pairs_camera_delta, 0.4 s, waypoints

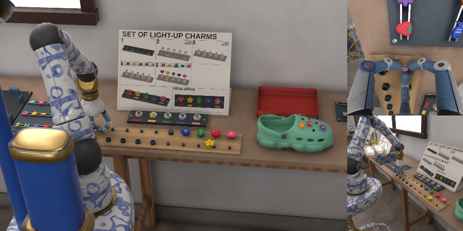R -280 58 2078, 4 82 57, 61 -47 64, 18, tips 0 -17 132, 15 8 132, -15 8 132. Base. Camera 1236, -4 -81 -58

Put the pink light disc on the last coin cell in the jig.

position x=+0 y=+1 z=+1 rotation rx=+0.1 ry=+0.0 rz=+0.1 grip=-9 thumb thumb_x=+0 thumb_y=+5 thumb_z=+0 index index_x=-4 index_y=-2 index_z=+0 middle middle_x=+4 middle_y=-2 middle_z=+0
